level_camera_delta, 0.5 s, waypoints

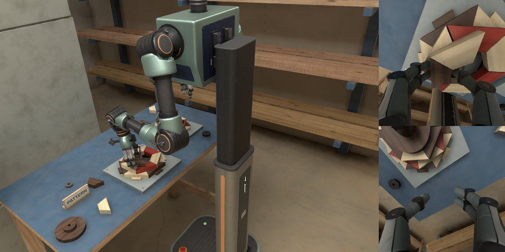R -49 701 1595, -1 100 0, -40 0 92, 48, tips 0 -33 146, 12 32 147, -12 32 147. L -292 799 1091, 20 98 -3, 12 0 99, 40, tips 0 29 146, 12 -29 147, -12 -29 147. Base. Camera 883, -3 50 87, 100 6 0

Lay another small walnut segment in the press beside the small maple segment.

R500500499500500500501t500501500i500500500m500500500 L505413465501499500508t500504500i500497500m500497500 B500500500
